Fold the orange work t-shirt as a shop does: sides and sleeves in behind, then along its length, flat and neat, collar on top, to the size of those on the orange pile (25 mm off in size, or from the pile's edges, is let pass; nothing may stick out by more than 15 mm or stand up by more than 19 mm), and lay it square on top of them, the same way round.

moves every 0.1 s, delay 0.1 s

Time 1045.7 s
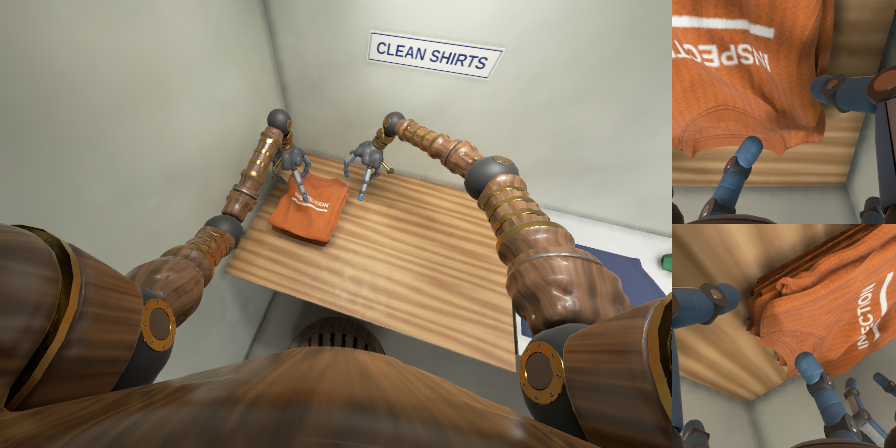C560 R520695425453588490412453498071t500438679i646500657m500529678r355500658e591603338 L451693422500600501411500455069t500545679i646500658m500456678r354500657e417643324 E505560

Rt500512500
Rt500512500
Rt500512500
Rt500512500
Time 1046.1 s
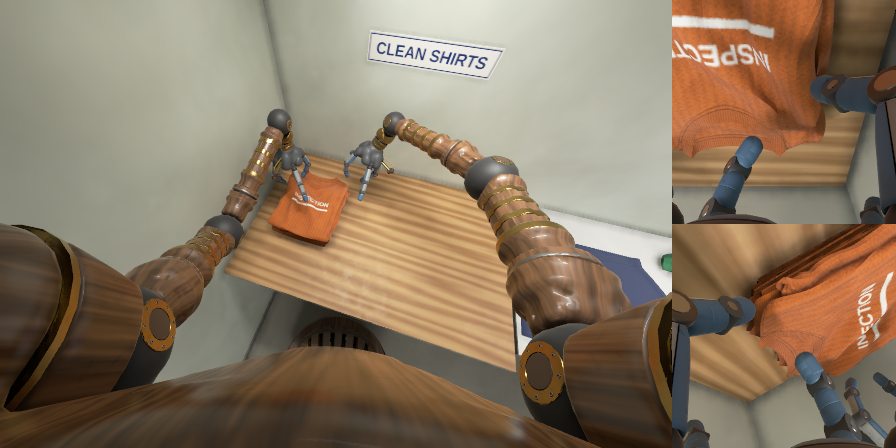C560 R520695425453588490412453498055t500454679i646500657m500529678r355500658e591603338 L451693422500600501411500455069t500545679i646500658m500456678r354500657e417643324 E505560

Rt500512500
Rt500504498i499500501m500492497r501500500
Rt500511494i493500506m500479490r503500503
R500499498t500503501i501500500m500501501r499500498
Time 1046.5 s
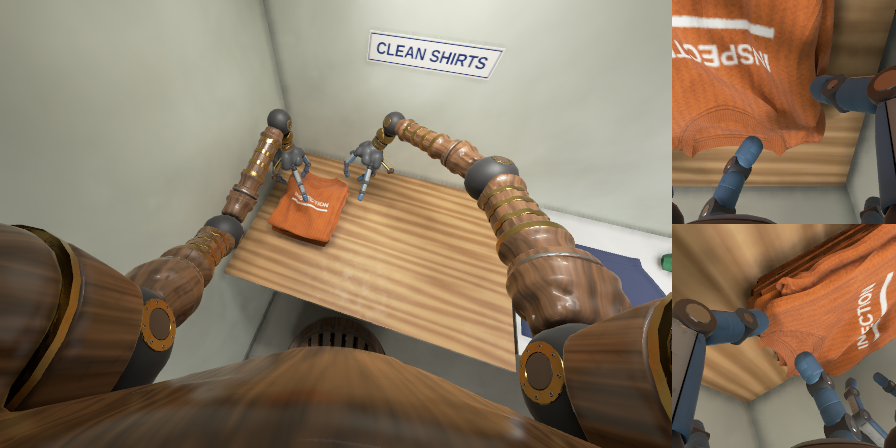C560 R520695425453588490412453498040t500468678i646500657m500527678r355500659e591603338 L451693422500600501411500455069t500545679i646500658m500456678r354500657e417643324 E505560

R499502498t500505499i499500501m500497499r498500498
R498506499t500494503i503500497m500512505r496500496
R497509499t500498501
R497512499t500499502m500507503
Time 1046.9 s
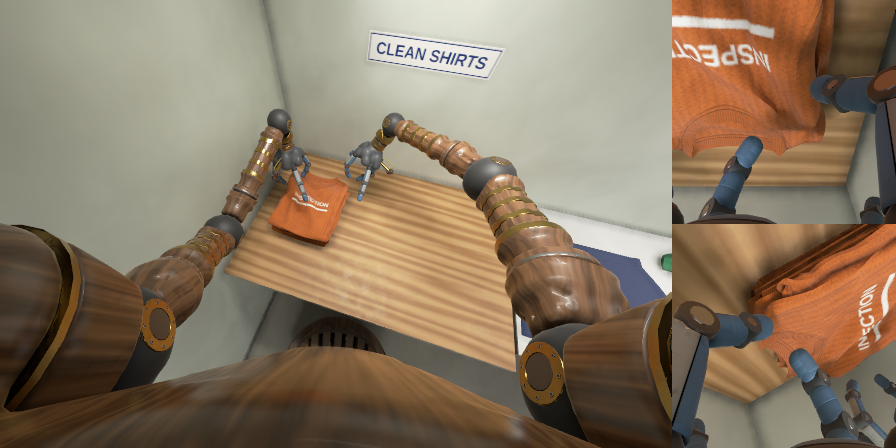C560 R519696425453588490412453497030t500472677i644500659m500522676r356500659e590604338 L451693422500600501411500455069t500545679i646500658m500456678r354500657e417643324 E505560

R497514500
R495514500
R495514499
R495513499
